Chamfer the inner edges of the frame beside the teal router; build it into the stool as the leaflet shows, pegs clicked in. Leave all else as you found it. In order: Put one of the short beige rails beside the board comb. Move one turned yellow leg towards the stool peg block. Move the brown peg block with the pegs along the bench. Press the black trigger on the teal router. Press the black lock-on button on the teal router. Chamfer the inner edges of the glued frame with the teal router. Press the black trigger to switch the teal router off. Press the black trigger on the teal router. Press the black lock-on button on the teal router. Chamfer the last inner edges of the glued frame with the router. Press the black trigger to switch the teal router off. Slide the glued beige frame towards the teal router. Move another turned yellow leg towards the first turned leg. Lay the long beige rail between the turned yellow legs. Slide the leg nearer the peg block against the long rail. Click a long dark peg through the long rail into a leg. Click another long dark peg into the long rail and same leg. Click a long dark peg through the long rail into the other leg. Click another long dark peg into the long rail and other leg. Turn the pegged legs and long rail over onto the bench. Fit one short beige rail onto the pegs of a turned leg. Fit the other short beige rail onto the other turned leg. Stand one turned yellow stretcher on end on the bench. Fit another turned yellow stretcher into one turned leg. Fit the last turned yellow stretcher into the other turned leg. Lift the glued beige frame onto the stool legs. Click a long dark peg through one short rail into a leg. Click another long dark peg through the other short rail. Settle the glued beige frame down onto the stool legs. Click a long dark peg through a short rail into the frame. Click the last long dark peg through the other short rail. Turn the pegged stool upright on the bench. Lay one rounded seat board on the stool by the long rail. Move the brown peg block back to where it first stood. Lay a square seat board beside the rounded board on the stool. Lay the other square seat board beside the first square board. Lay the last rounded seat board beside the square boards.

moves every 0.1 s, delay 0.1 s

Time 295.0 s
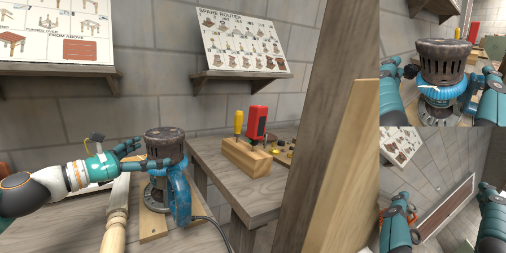C516 R635469310523458588546425452126t500425646i512574647m488574647e608539201 L475542339572500569569500428126t500583640i512418642m488418642e412547227 E501516

L516501515499499500500
L513500512
L509500509
L507501506
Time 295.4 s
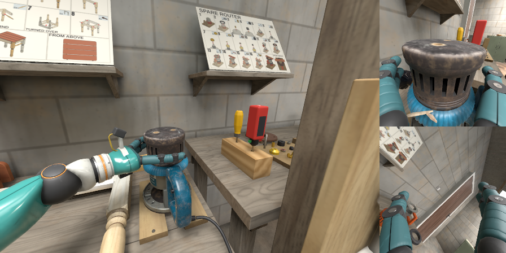C516 R635469310523458588546425452126t500425646i512574647m488574647e608539201 L482542346571500570570500429126t500583640i512418642m488418641e417546234 E501516

hold
hold
hold
Lm500500501
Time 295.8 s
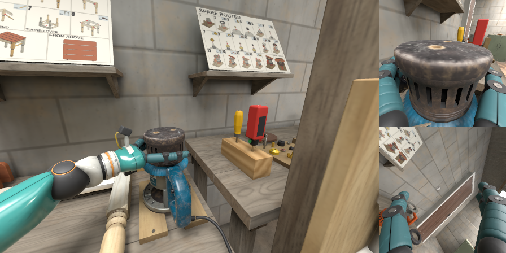C516 R635469310523458588546425452126t500425646i512574647m488574647e608539201 L484542348571501570570500429126t500583640i512418642m488418641e418546236 E501516

hold
hold
L500501500t500496503i500505503m500506503
Lt500495503m500508504
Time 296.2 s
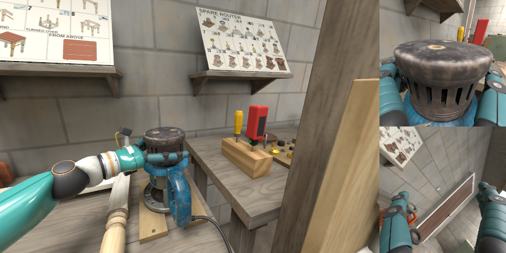C516 R635469310523458588546425452126t500425646i512574647m488574647e608539201 L484542348571501570570500429126t500584640i512418642m488417642e418546237 E501516

Lt500495503i500505503m500508504
L499501500t500495503i500505503m500506503
Lt500497502i500505502m500505501
Lt500497502i500506502m500504501
